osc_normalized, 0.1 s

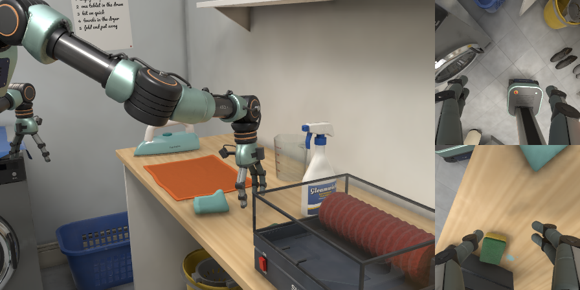R 374 -644 893, -4 -9 -100, 99 -13 -2, 82, tips 0 -50 146, 12 49 147, -12 49 147. L 544 237 889, 0 0 -100, 0 -100 0, 126, tips 0 75 145, 12 -74 147, -12 -74 147. Camera -739 -962 1352, 91 33 -26, 34 -94 -3

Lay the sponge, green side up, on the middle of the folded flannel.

[-0.077, -0.118, -0.013, -0.021, -0.003, -0.105, -0.31, 0.000, 0.000, 0.000, 0.000, 0.000, 0.000, 0.000, 0.000, 0.000, 0.000, 0.000, 0.000, 0.000, 0.000, 0.000, -1.00, 0.000, 0.000, 0.000, 0.000, 0.000, 0.000, 0.000, 0.000, 0.000]
